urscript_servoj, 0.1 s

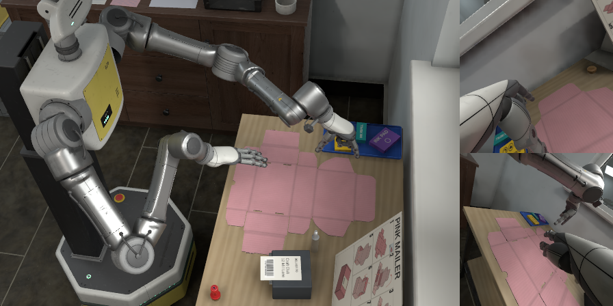R joints 31 33 -50 137 18 -91 48, 505 -57 855, 7 4 -100, 88 47 8, 40, tips 30 104 101, 29 155 104, 5 166 110, -19 157 105. L joints 67 18 -50 64 36 -75 54, 831 47 881, -5 -4 -100, -100 -4 6, 74, tips 9 10 133, 17 -112 134, 6 -47 81, -11 -44 71. Torso joints 666. Base. Camera 806 -1146 2259, -17 63 -76, 98 19 -6
servoj([0.5408, 0.5705, -0.8807, 2.3846, 0.3198, -1.5868, 0.8295]) # right
rq_move(158) # right
set_thumb([0.030, 0.104, 0.101]) # right
set_index([0.029, 0.155, 0.104]) # right
set_middle([0.005, 0.166, 0.110]) # right
set_ring([-0.019, 0.157, 0.105]) # right
servoj([1.1681, 0.3190, -0.8720, 1.1084, 0.6197, -1.3060, 0.9439]) # left
rq_move(74) # left
set_thumb([0.009, 0.010, 0.133]) # left
set_index([0.017, -0.112, 0.134]) # left
set_middle([0.006, -0.047, 0.081]) # left
set_ring([-0.011, -0.044, 0.071]) # left
set_torso([0.666])
set_base([0.000, 0.000, 0.0000])

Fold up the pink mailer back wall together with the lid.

servoj([0.5415, 0.5705, -0.8802, 2.3853, 0.3209, -1.5880, 0.8299]) # right
rq_move(159) # right
set_index([0.028, 0.155, 0.105]) # right
set_ring([-0.019, 0.156, 0.106]) # right
servoj([1.1739, 0.3103, -0.8487, 1.0843, 0.6459, -1.4110, 0.9602]) # left
set_index([0.017, -0.112, 0.135]) # left
set_middle([0.007, -0.047, 0.081]) # left
set_ring([-0.011, -0.043, 0.071]) # left
set_base([0.000, 0.000, -0.0002])
